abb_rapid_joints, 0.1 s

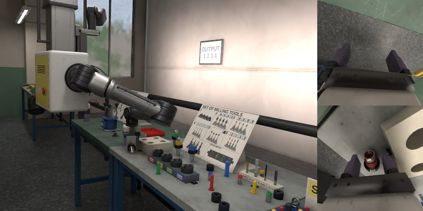R joints 64 32 -96 120 60 -83 26, 366 -78 42, 1 3 -100, 90 -44 0, 56. L joints -20 53 12 144 59 -110 38, 256 369 118, 0 0 -100, 0 -100 0, 94. Torso joints 351. Base. Camera -391 -1361 458, 59 80 -13, 81 -59 4
T_ROB_R: MoveAbsJ [64.2,31.8,-96.0,119.9,60.5,-82.9,26.5], vmax, fine, tool0;
T_ROB_R: g_MoveTo 56.0;
T_ROB_L: MoveAbsJ [-19.8,53.4,11.6,143.8,59.4,-110.3,38.0], vmax, fine, tool0;
T_ROB_L: g_MoveTo 94.0;
Set_torso [351.2];
Set_base [0.0,0.0,0.0];

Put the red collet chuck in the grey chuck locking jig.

T_ROB_R: MoveAbsJ [63.4,31.7,-96.6,118.9,59.3,-82.0,26.1], vmax, fine, tool0;
Set_base [0.1,0.2,0.0];
